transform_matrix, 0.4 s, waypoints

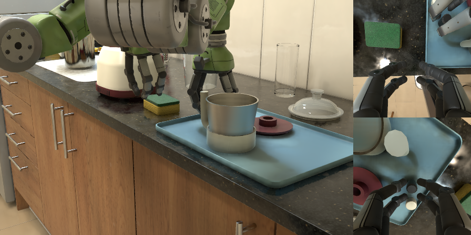R 545 87 39, 1 -1 -100, -37 93 -1, 20, tips 19 -18 147, 18 18 147, -18 18 147, -18 -18 147. L 435 196 84, 12 -2 -99, -19 -98 0, 24, tips 18 21 146, 18 -18 145, -18 -18 145, -18 18 145. Base. Camera -192 -585 333, 65 70 -30, 73 -68 -1
right matrix: -0.931 -0.366 0.006 0.545 -0.366 0.931 -0.008 0.087 -0.003 -0.010 -1.000 0.039; gripper: 0.020; thumb: 0.019 -0.018 0.147; index: 0.018 0.018 0.147; middle: -0.018 0.018 0.147; ring: -0.018 -0.018 0.147
left matrix: 0.975 -0.189 0.116 0.435 -0.188 -0.982 -0.020 0.196 0.118 -0.002 -0.993 0.084; gripper: 0.024; thumb: 0.018 0.021 0.146; index: 0.018 -0.018 0.145; middle: -0.018 -0.018 0.145; ring: -0.018 0.018 0.145
base: 0.000 0.000 0.000

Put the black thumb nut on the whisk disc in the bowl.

right matrix: -0.931 -0.366 0.009 0.545 -0.366 0.931 -0.001 0.087 -0.008 -0.004 -1.000 0.028
left matrix: 0.975 -0.190 0.115 0.436 -0.189 -0.982 -0.020 0.196 0.117 -0.002 -0.993 0.083; gripper: 0.030; thumb: 0.018 0.023 0.147; index: 0.018 -0.023 0.147; middle: -0.018 -0.023 0.147; ring: -0.018 0.023 0.147
